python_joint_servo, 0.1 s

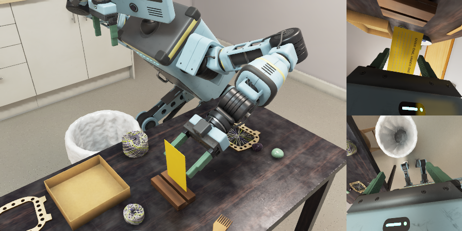R joints 166 -3 -69 72 -61 115 -92, 427 62 258, 0 0 -100, 0 -100 0, 110. L joints 75 123 -44 108 138 -14 155, 533 601 121, 89 0 -45, 0 100 -1, 76. Torso joints 141. Camera 891 1022 644, -51 -64 -57, -78 62 0
right.servo_j([2.902, -0.047, -1.209, 1.260, -1.062, 2.011, -1.609])
right.gripper.move(0.110)
left.servo_j([1.311, 2.144, -0.772, 1.883, 2.415, -0.242, 2.702])
left.gripper.move(0.076)
torso.move(0.141)

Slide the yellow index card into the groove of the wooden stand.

left.servo_j([1.289, 2.151, -0.777, 1.906, 2.404, -0.202, 2.706])
left.gripper.move(0.075)
